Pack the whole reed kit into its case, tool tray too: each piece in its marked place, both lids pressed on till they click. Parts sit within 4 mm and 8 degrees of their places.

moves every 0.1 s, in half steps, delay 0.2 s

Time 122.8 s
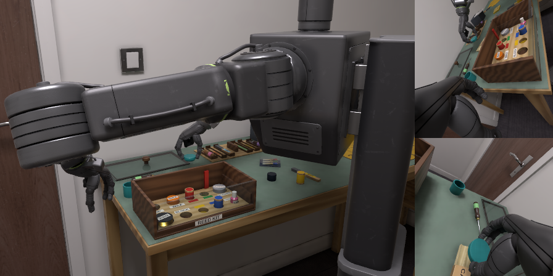C518 R481603525501600500400501509036t513515604i520563605m505563605r491536547l482535543e565527555 L438598438499600496473496404053t513494604i520428605m506428605r492467556l482467549e455527353

R392508419
R392508419502496502500
R392506419502494502500
R394506421t500515498i498492499m501492499r500501500e395516431
R404506428500496502500e404512428
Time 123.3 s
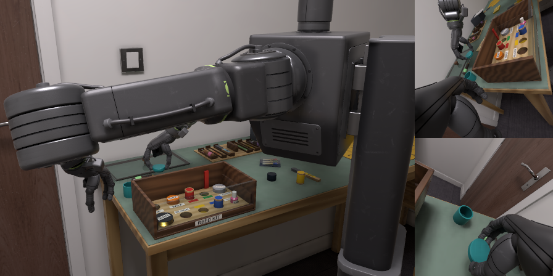C518 R458605508501600500400501505036t513515604i520563605m505563605r491536547l482535543e538530546 L438598438499600496473496404053t513494604i520428605m506428605r492467556l482467549e455527353

R417504439500496502500
R447502461
R475500484
hold
hold
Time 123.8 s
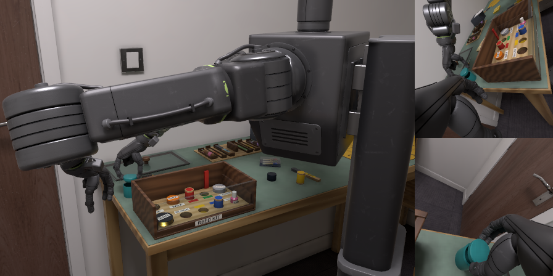C518 R442607496500600500400500502036t512515605i519563605m506563606r491536547l482535543e523532534 L437598438499600496473496404053t513494604i520428605m506428605r492467556l482467549e455527353

hold
hold
hold
hold
R504498504
